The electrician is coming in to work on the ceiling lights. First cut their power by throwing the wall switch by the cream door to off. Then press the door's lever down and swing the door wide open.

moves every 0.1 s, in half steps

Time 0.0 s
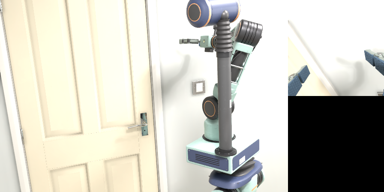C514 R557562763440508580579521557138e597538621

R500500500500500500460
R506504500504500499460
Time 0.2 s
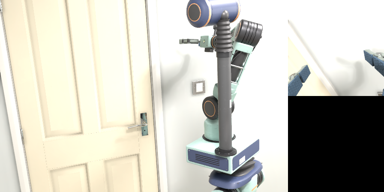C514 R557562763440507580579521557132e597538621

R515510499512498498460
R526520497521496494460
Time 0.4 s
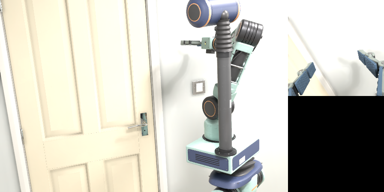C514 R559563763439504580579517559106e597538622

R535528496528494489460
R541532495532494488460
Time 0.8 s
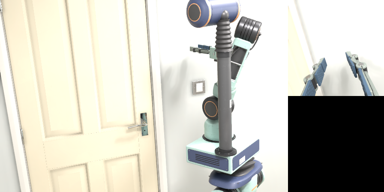C514 R568570762435491575576494565048e599536631

R538542499530492478460e499486573
R533542498528494477460e519498561
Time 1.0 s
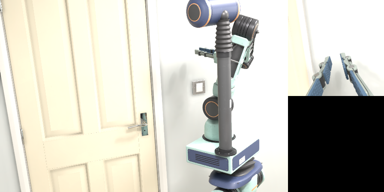C514 R571575761432489572573480566019e598534639

R533542498526494473500
R530546500520494469500
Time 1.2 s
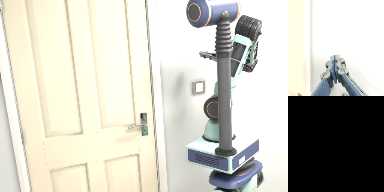C514 R575579761429489570569467565000e603535643

R527548503517494466500
R520546503513496465500
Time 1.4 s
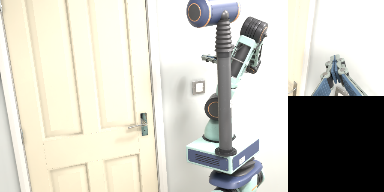C514 R577585762426494567562454564000e609538645

R515544505508498465500
R508540505505500462500
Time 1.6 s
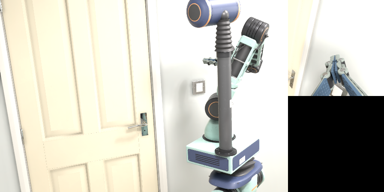C514 R579589762426502567555445563000e611538646

R505540507502502461500
R503538507498502460500e440474516
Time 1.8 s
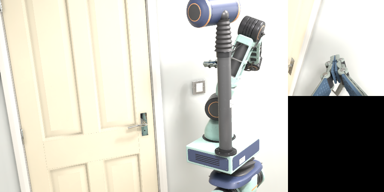C514 R579593763427512567546437562000e607536647

R501536508496502461500e426472519
R496532508495504463500
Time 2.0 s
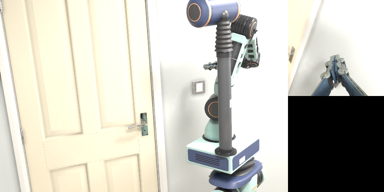C514 R579597763430524567537432563000e599534649

R495530508494504466500
R494526507493504471500
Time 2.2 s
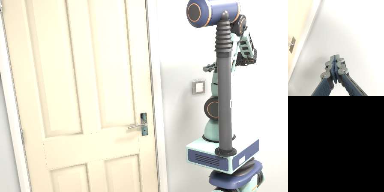C514 R579600764435534568529429564000e589531652

R496522506495504476500e380488556
R494522507495504476500e378500561
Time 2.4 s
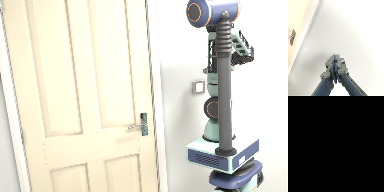C514 R579603765439541568524428565000e576529658

R492522507497504474500e377510554
R494526507494504468500e382520544
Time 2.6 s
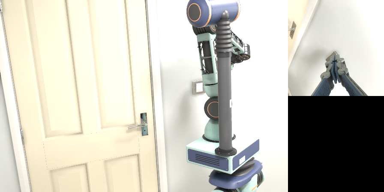C514 R578605766445548568517427566000e562530664

R493530509493504464500e392526532
R493530509493504464500e400530523
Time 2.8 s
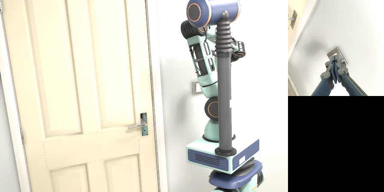C514 R577609766453558567508427568000e550533668

R495532508493506464500
R495532508493506464500
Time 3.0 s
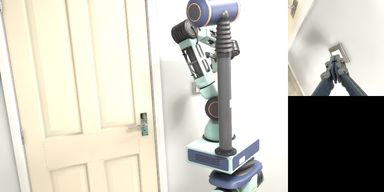C514 R577612767463565567500428570000e539537670

R495532508493506464500
R495534508493504464500
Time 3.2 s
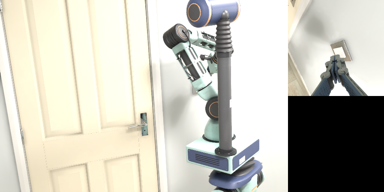C514 R576615768474571565491431572000e530541670

R495532508493504464500
R495526508493504471500
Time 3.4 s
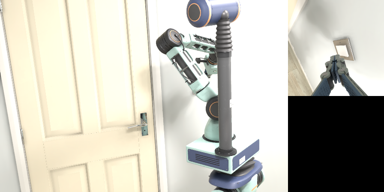C514 R576619769484575564484434574000e522546671

R496520506497504480500
R501512502498502488500
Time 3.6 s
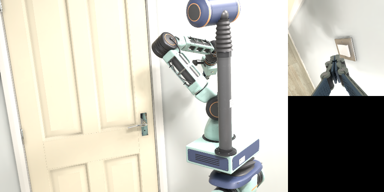C514 R575621770490577563480436575000e517550670

hold
hold
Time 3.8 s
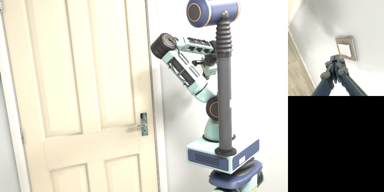C514 R576621770491577563480437575000e516551670

R496510518
R494520534
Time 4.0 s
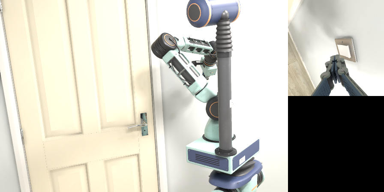C514 R575622772491577563480437575000e516551671

R495524543500502500500
R494518541
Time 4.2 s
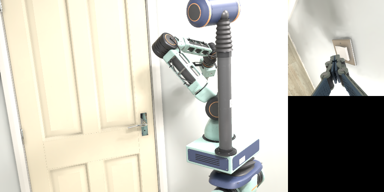C514 R574625777491578562480437575000e517551675

R493510533
R493504528
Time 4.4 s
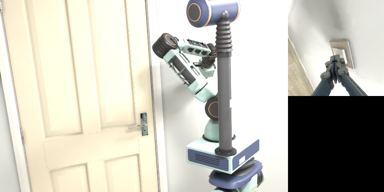C514 R574626780491578563480437575000e518551677

R494502524e497510516
R493500522e497510514
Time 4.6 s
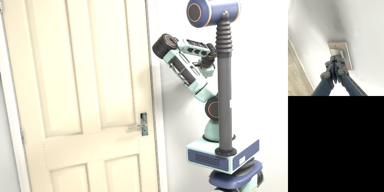C514 R573626782491578562480437575000e517552679

R494500517
hold
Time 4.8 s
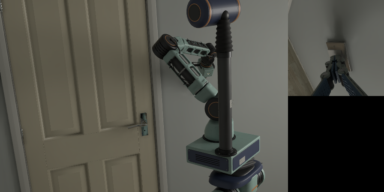C514 R573626783491578562480438575000e517553680

hold
R501500487
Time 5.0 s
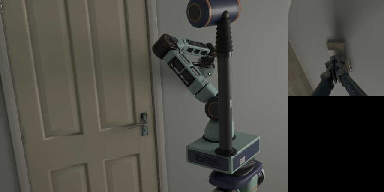C514 R573626783491578562480437575000e517553680

R501500463500500500540
R491502435496498501540
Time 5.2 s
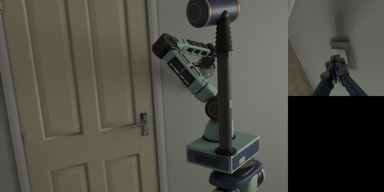C514 R573626778491578562480438575002e517552677

R471508423494498502540e471504445
R441518434493498503537e452522439
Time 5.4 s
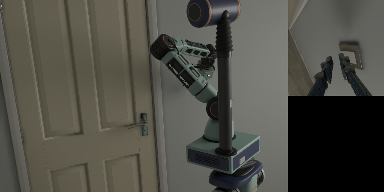C514 R569627769490579561480439576026e514552671

R413526451492498501500
R399530463492498501500
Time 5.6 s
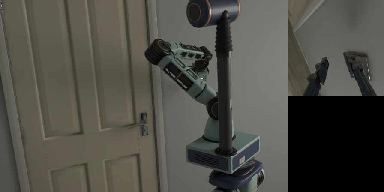C514 R559630765489581558480441578044e508556664

R394530467493498503500
R395530471491498504500
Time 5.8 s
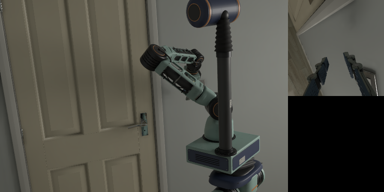C514 R547633762488582556480443579044e503560656

R395532471491496504500e464542443
R393532472493496503500e468544444
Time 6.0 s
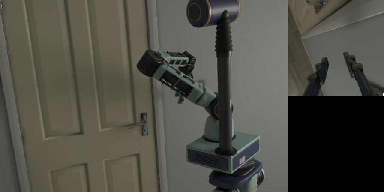C514 R539635759487583554479445581044e499565650

R395530471493496503500e476540443
R395530471493496503500e482538447
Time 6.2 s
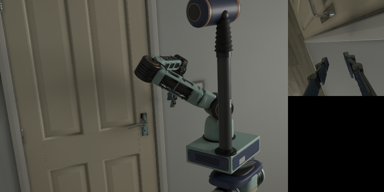C514 R524640755486585551479447582044e496570643

R398528472493496503500e484536452
R397530470493498503500
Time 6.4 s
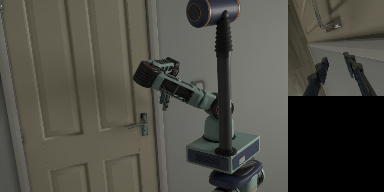C514 R513643752485586549478449583044e494575637

R395530471493498503500
R393530472493496503500
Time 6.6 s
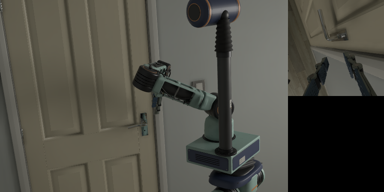C514 R502646749484587546478451585044e493578633

R396530473493496503500e492530473
R401534475493498503500e489536481
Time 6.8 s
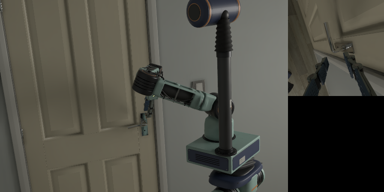C514 R490650746483588544478454586044e492582629

R406542484494498502500e488534492
R424560503497498503500e484534508
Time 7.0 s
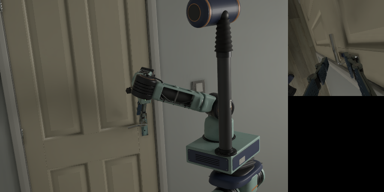C514 R480655745483589542477455586044e490586628

R443572519499498503500e479538525
R464568524e481534529
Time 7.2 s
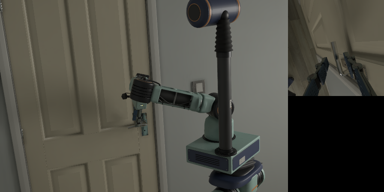C514 R476661747482589541477455587044e488590630

R479556523501500502460e485528527
R489544521501500502460e488522526
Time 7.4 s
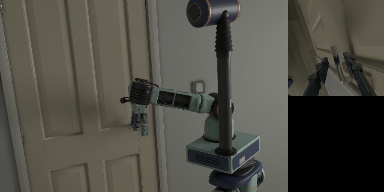C514 R473669750482589541478455587039e486593633

R492536520501498502460e491518521
R497520510500498500466
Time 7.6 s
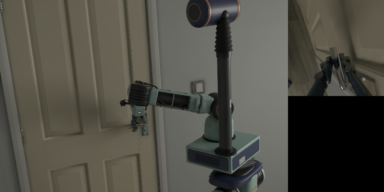C514 R473672752482589541477455586015e485596636

R499506503500500500500
hold
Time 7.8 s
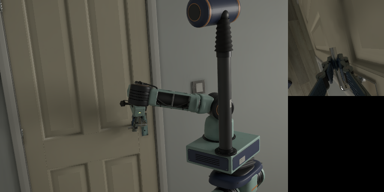C514 R473672752482589541478455587013e485596636

hold
hold
hold
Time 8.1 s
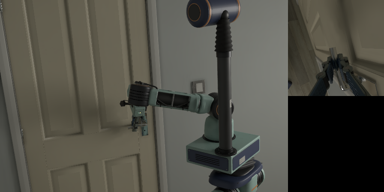C514 R473672752482589542478455587013e485596636

R502504499502498493500
R502510499503498484500
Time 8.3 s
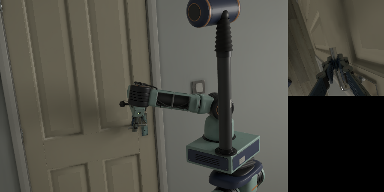C514 R473673752485589542477455586013e485597636

R503516501505498474500
R505520502508498469500
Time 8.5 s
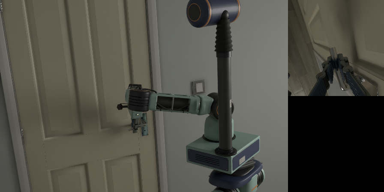C514 R473675752494589545473456585013e484601634

R506522504509498467500
R508522505508496465500e494566489
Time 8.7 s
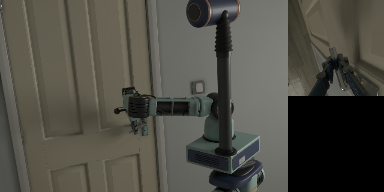C514 R473677752506587548467456584013e483608632

R510522505508496465500
R512522504508496465500
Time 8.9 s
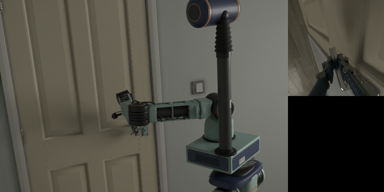C514 R474679752515585550463458583013e483616631

R512520504506496466500
R515520505505498468500
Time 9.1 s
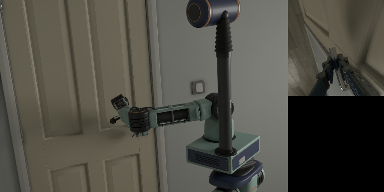C514 R475681753528579554456461581013e483622631

R512518504504498471500
R511514502502498478500
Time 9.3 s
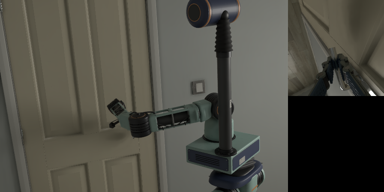C514 R476683753536574556452463580013e483628632

R510510488500500487500
R509506473498502494500
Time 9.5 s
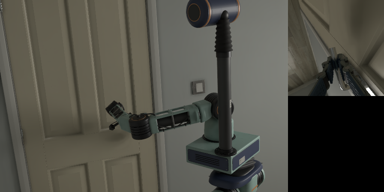C514 R477683752539573556452464580013e483630632

R510502452496506501500e508504469
R507500440494508507500
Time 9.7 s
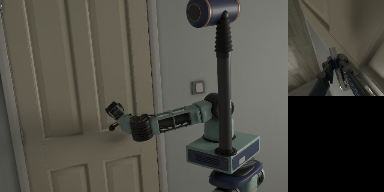C514 R478683746540573555455464582013e484631629

R502496437493508515500
R498490443492508524500
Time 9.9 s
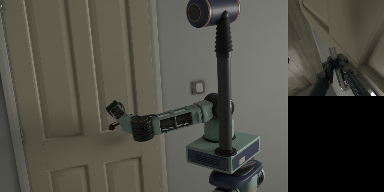C514 R478682740537577552461462584013e485629624

R496486448492506531500
R493486447493506533500e516452451
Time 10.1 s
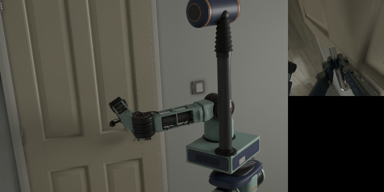C514 R477680735528582550469459586013e487624619

R494484445493508533500e520458450
R493482443494508534500e523458453
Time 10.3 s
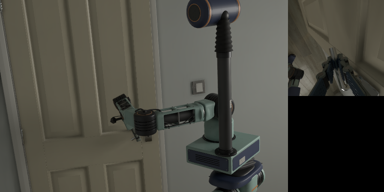C514 R476679730522585548475457587013e489620613

R493482443494508536500e528454449
R492482439496508534500e535462440
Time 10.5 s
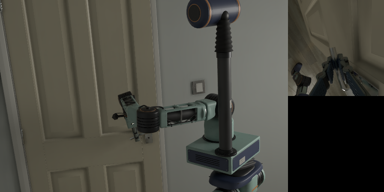C514 R476676724512588546485456588013e492615608

R491482431497510533500e542470435
R491482424497510531500e549480431
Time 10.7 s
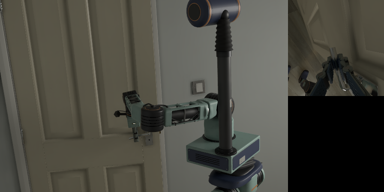C514 R475674715501589545497455589013e496612601

R490488423498510522500e552488434
R490494427500510511500e549498443
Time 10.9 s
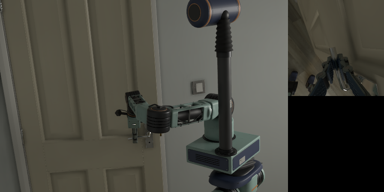C514 R474672707497589545505455589013e502611593

R490498440500508504500e538508458
R491500459499504503500
